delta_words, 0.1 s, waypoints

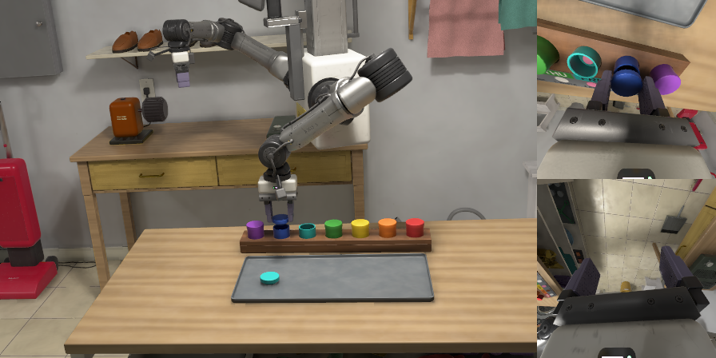R -332 432 2343, 0 100 0, -18 0 98, 94. L -23 670 1636, 0 100 0, -99 0 11, 43. Base. Camera 763, -3 33 94, 100 8 0

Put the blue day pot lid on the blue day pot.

R right 0 L down 2 tipaway 0 close 6 B500500500
